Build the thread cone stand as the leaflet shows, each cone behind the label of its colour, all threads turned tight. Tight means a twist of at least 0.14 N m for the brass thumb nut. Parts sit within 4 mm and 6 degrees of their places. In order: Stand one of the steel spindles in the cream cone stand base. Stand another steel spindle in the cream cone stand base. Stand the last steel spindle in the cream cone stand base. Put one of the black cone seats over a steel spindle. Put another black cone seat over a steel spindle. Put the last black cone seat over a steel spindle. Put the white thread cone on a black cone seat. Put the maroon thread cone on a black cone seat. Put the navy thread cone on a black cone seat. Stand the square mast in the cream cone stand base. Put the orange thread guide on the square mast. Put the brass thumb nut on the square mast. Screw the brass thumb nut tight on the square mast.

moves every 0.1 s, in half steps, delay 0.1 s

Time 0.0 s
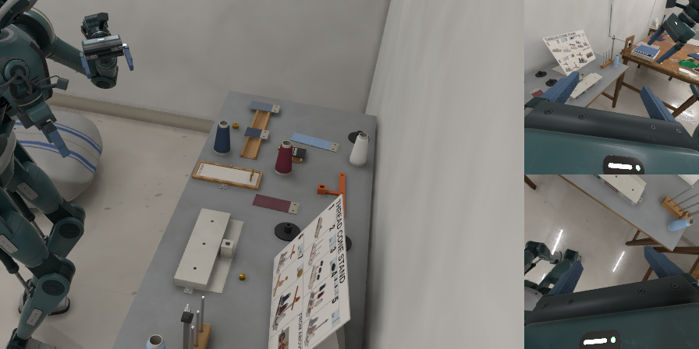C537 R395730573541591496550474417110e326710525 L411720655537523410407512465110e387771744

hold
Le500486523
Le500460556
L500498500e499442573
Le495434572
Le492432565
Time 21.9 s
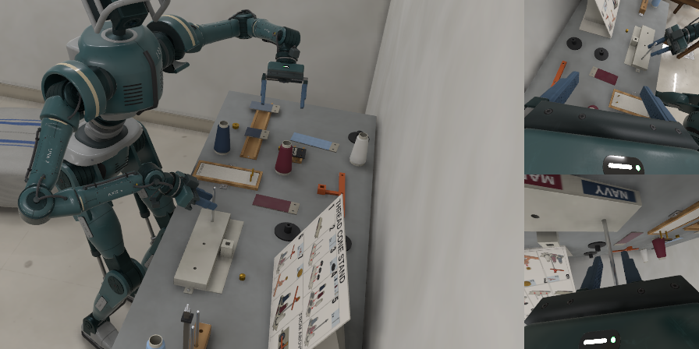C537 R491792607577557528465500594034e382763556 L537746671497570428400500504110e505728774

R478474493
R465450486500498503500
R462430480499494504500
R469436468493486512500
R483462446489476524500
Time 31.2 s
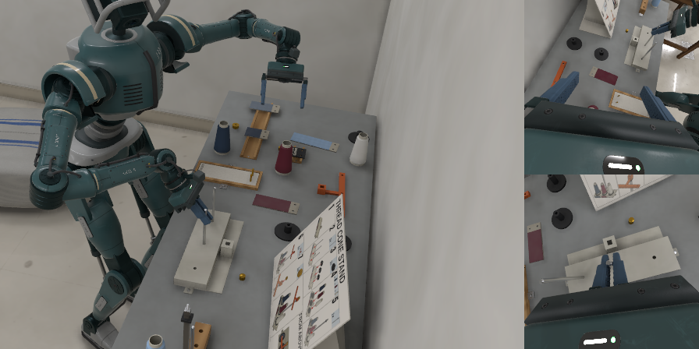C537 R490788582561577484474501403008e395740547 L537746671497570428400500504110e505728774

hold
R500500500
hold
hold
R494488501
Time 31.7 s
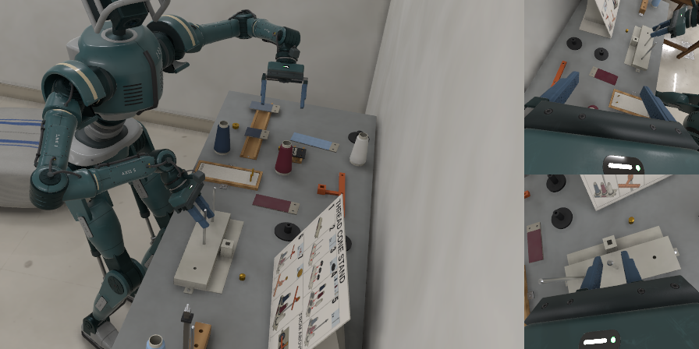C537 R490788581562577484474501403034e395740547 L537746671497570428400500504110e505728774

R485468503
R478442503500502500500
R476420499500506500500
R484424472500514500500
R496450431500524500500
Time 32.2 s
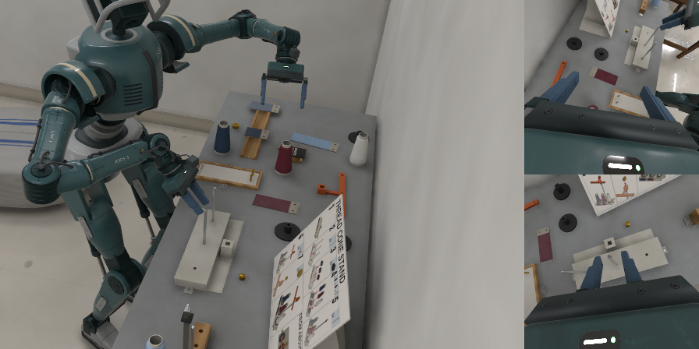C537 R485774581561577482471501404034e392735546 L537746671497570428400500504110e505728774

R502474400500532500500
R504490391500534500500
R503496388500534500500
R503498388500534500500
R502498390498534499500
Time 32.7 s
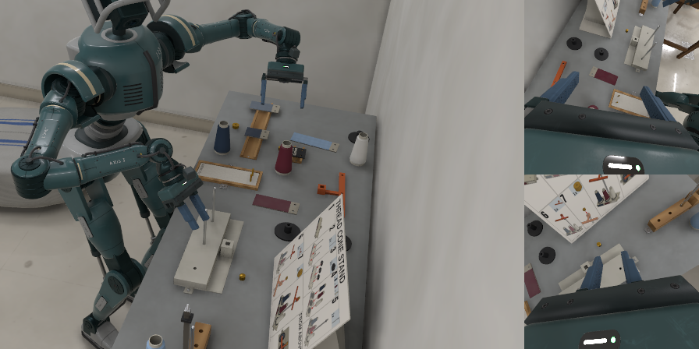C537 R486769554553577466445501417034e387731545 L537746671497570428400500504110e505728774

R501498392498534499500
R501500392498534499500
R501500392497534500500
R503500393499534502500e528494499
R501498392500534500500
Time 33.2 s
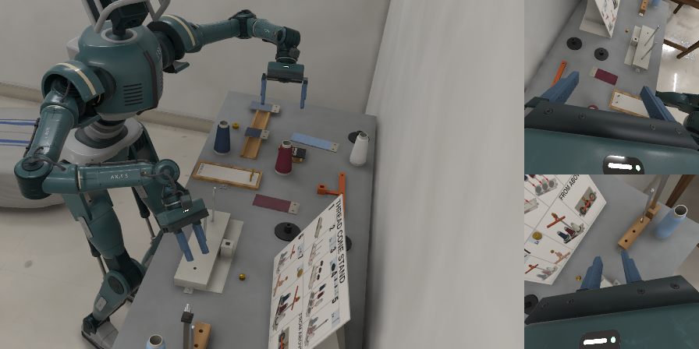C537 R486769525540577450421501438034e389732545 L537746671497570428400500504110e505728774

R500498393498534499500
R500502393498534499500
R501506394498534499500
R502510397497532500500
R502518413497528500500
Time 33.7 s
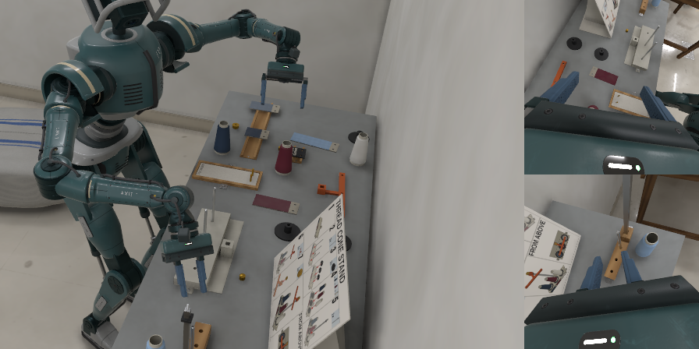C537 R486770495522577440406501466034e400731546 L537746671497570429400500504110e505727774

R502528436500520500500
R502526461500512500500
R502514484
hold
R500500500497500500500
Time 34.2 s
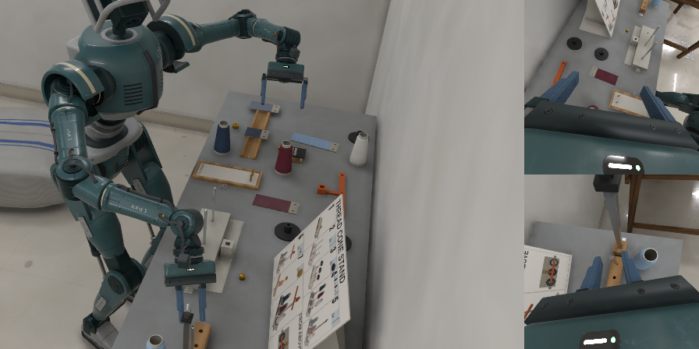C537 R487775483514577438402501479034e411733548 L537746671497570429400500504110e505727774

hold
hold
hold
R504516495501500498500
R506532489
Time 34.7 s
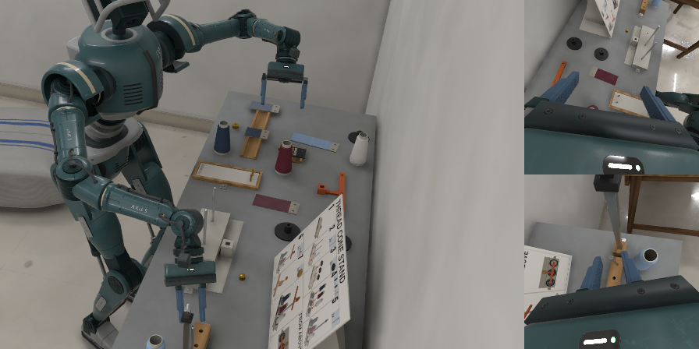C537 R487775483514577437402501479034e411733548 L537746671497570428400500504110e505727774

R507544488
R505546487
R503540487
R502528491
R501516496
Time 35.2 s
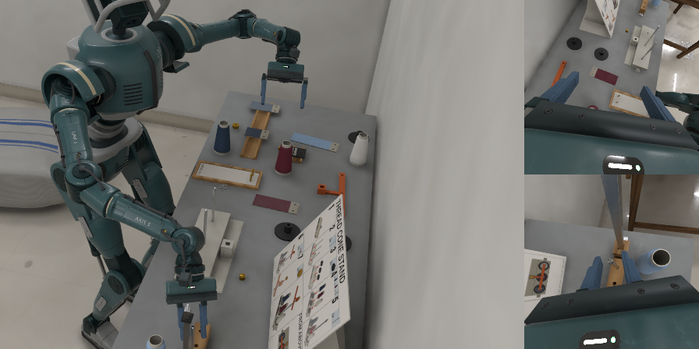C537 R488786479514577438402502480034e415737551 L537746671497570429400500504110e505727774

R501506498
hold
hold
R500500500500500500466
hold
hold
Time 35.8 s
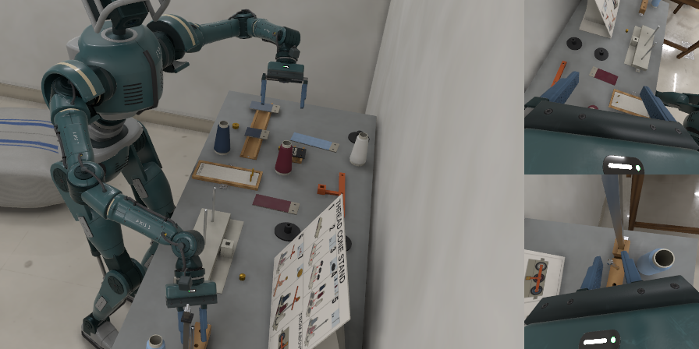C537 R488788479514577438402502480029e416738551 L537746671497570428400500504110e505727774

hold
hold
hold
R501496498
R501478498
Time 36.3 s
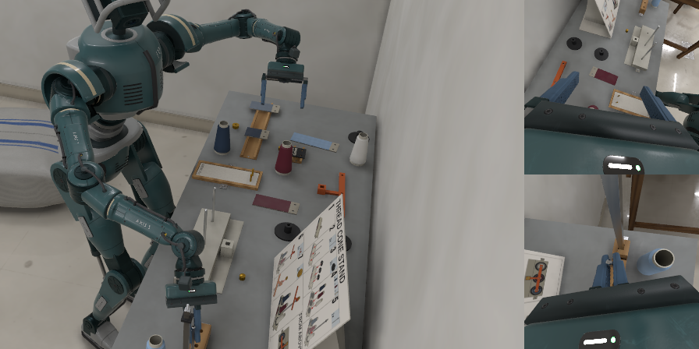C537 R488788479514577438402502480007e416738551 L537746671497570428400500504110e505727774

R500456503
R498442522501492498500
R498442544501484498500e449472478
R499458570500476500500e435480480
R497478592502470501500
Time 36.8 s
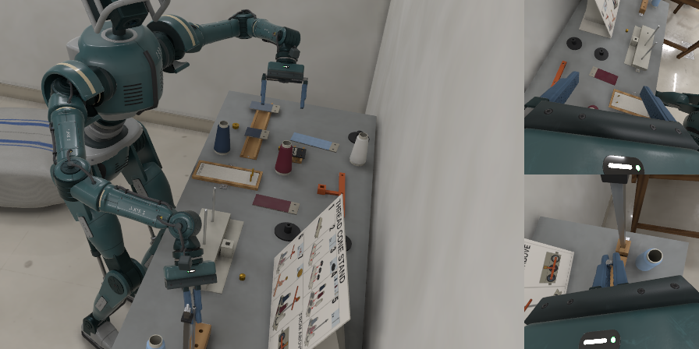C537 R488775485520577439404502472007e410733548 L537746671497570429400500504110e505728774

R496492603502468501500
R496498603500468500500
R497502604500468500500
R497502607502468501500
R497500607502468501500
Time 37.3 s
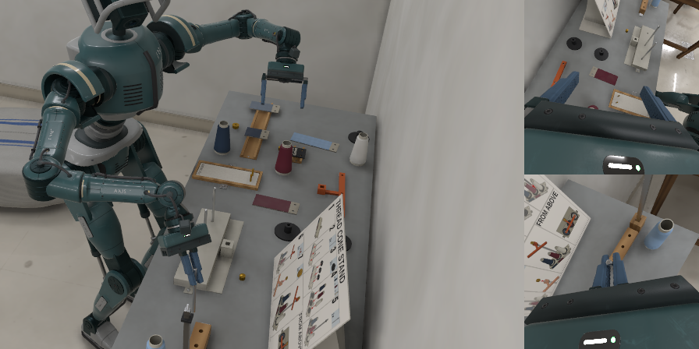C537 R487773513536576447416501445007e393733545 L537746671497570428400500504110e505728774

R497500607502468501500
R497500607502468501500
R497502607500468500500
R497508604500468500500
R496514599500470500500
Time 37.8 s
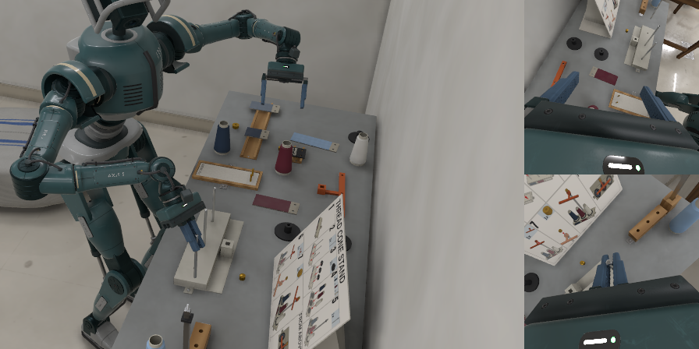C537 R486773542550577459436501423007e386733545 L537746671497570428400500504110e505728774

R498524574502476501500
R500532548503482500500e499504502
R500526526
R499508507500496500500
hold
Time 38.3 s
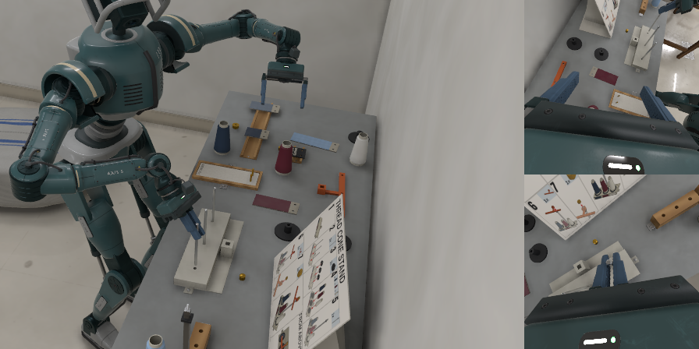C537 R485779556556577469449502414007e385734546 L537746671497570428400500504110e505728774

R500500500
hold
R500500500
hold
R500506500
R500512500
R499514502
R500512500
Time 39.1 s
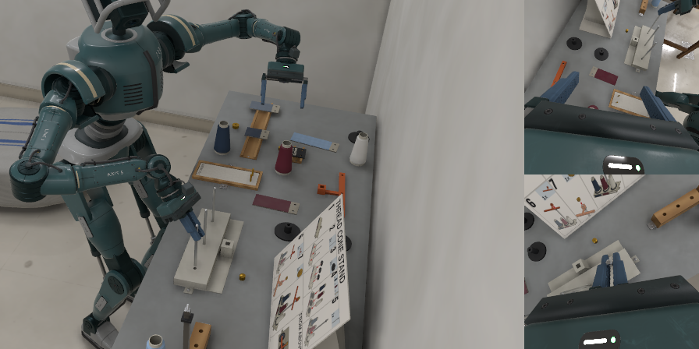C537 R485781556556577469450501413007e385735546 L537746671497570428400500504110e505728774

R500514500
R500516500
R499522502
R500526500
R500520500
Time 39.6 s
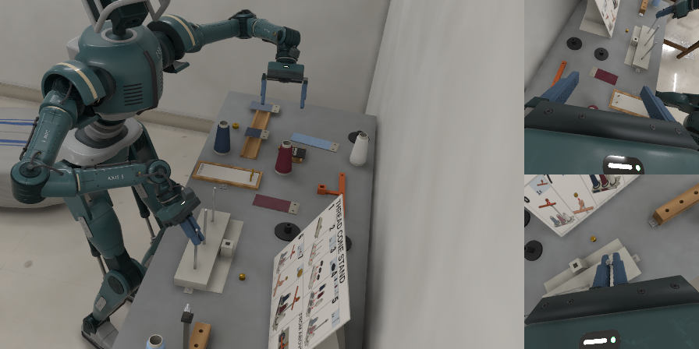C537 R485785556556577469450501413007e385736546 L537746671497570428400500504110e505728774

R500512500
R500506500
hold
hold
R500504500500500500540
R500504500500500500540
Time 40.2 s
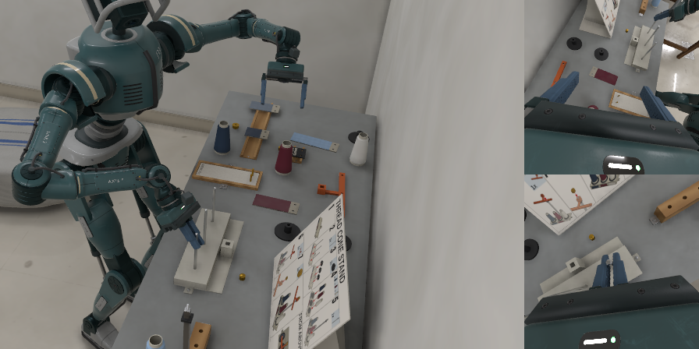C537 R485788556556577469450501413007e385737546 L537746671497570428400500504110e505728774

R500502500500500500538
hold
hold
hold
hold
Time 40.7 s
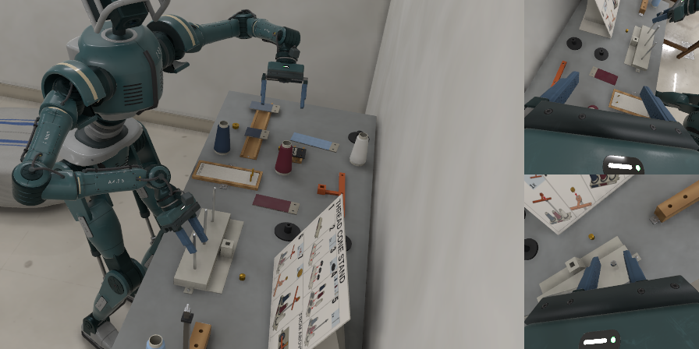C537 R485788556556577469450501413046e385737546 L537746671497570428400500504110e505728774

hold
R496488502
R487468507
R480444515
R483424522500498500500
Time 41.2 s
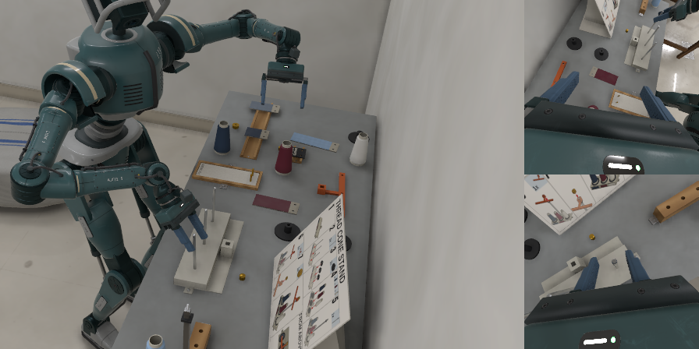C537 R484785557556577469450501413048e384736546 L537746671497570429400500504110e505728774

R502430540500492500500
R530454566502484501500
R549476587502480501500
R554488593502480501500e589502503
R557490593500478500500
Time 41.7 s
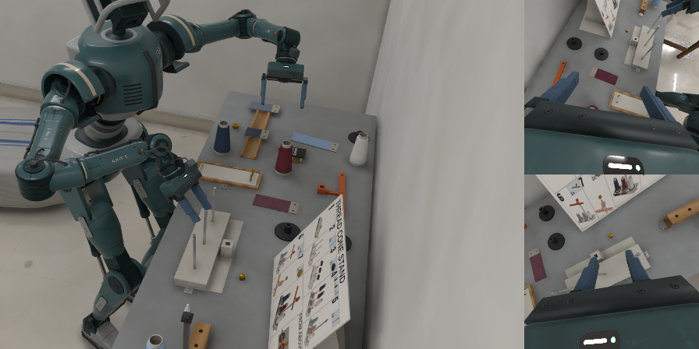C537 R487771571558577475459501409048e391733545 L537746671497570429400500504110e505728774

R562492589500478500500
R570494580502478501500
R579492572502478501500
R587492561500476500500
R591494549500476500500
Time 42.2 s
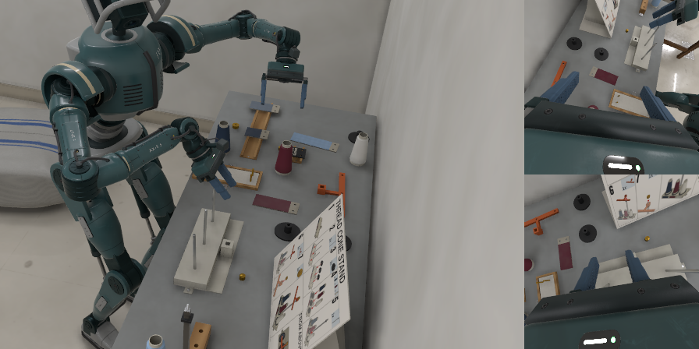C537 R505768594561578488478502402048e416734550 L537746671497570429400500504110e505728774

R597498538500478500500
R599502529500480500500
R594520523500480500500
R586546516500482500500
R571570513500486500500
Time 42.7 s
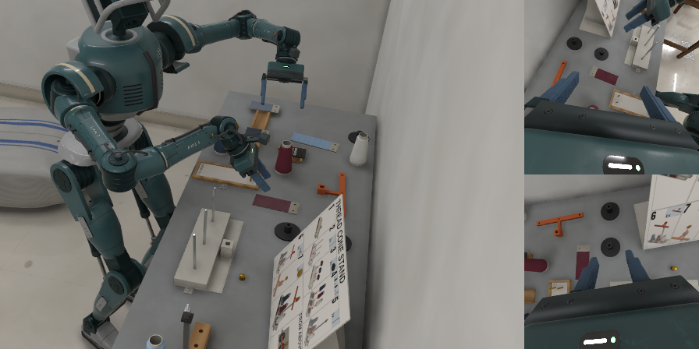C537 R531769604562579500499501400048e436734561 L537746671497570429400500504110e505728774

R557586509500490500500
R542596505500494500500
R529600502500496497500
R517592501
R510572497500498500500
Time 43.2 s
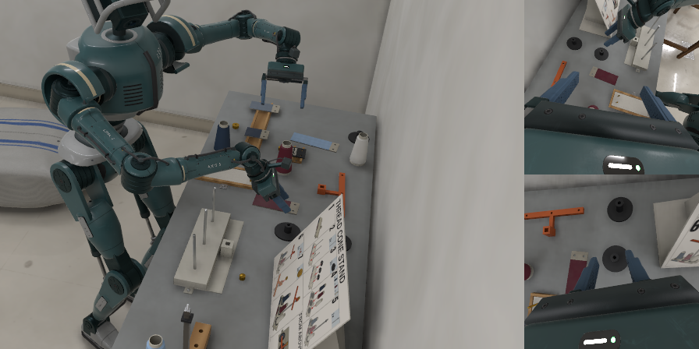C537 R545792607561579506507501400048e444744571 L537746671497570429400500504110e505728774

R504546498
R501520498
hold
hold
R508524503
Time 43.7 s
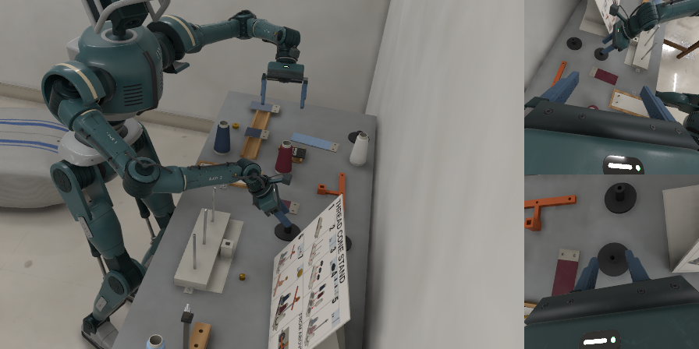C537 R547802607561579506508501400048e445749574 L537746671497570428400500504110e505728774

R515548504
R515552504
R514542501
R508524499
R503510500
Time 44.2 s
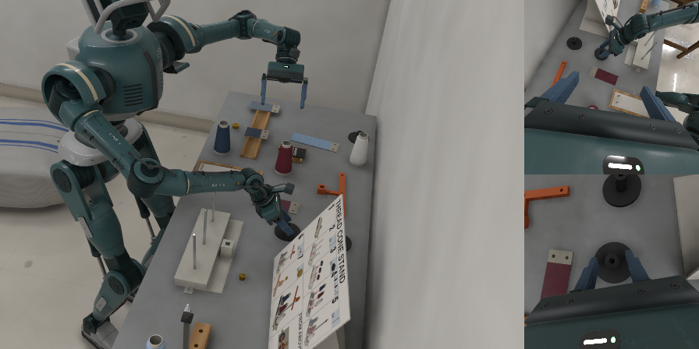C537 R550811608561579506508501400048e447753580 L537746671497570429400500504110e505728774

R500502500
hold
hold
R500500500500500500460
R500500500500500500460
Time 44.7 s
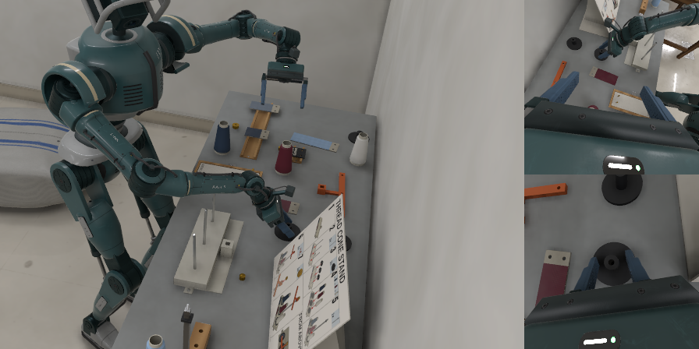C537 R550813608561579506508501400047e448754581 L537746671497570428400500504110e505728774

R500500500500500500460
R500500500500500500467
hold
hold
R497484498
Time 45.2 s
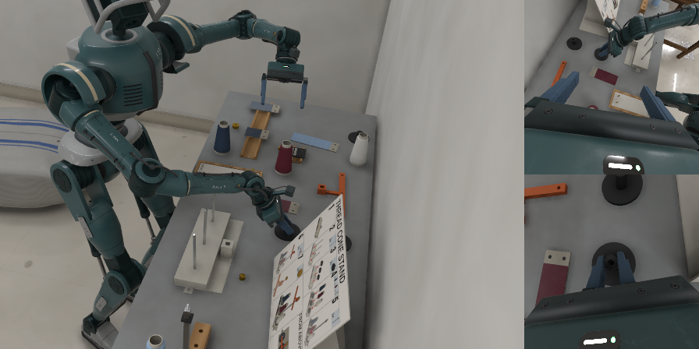C537 R550813608561579506508501400021e448754581 L537746671497570428400500504110e505728774

R491458495500502500500
R474436487500508500500
R449426478500512500500
R426426468500514500500
R417430463500516500500
